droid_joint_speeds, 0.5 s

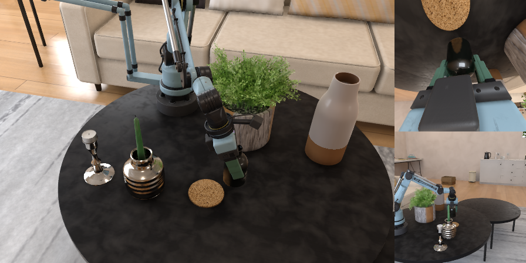R joints -28 29 119 20 86 102, 366 278 527, -9 34 -94, -97 -26 0, 61. Camera 1006 341 1159, -75 -20 -63, -25 97 0

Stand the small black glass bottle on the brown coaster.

[0.30, 0.11, 0.20, 0.01, 0.10, -0.29, 0.46]
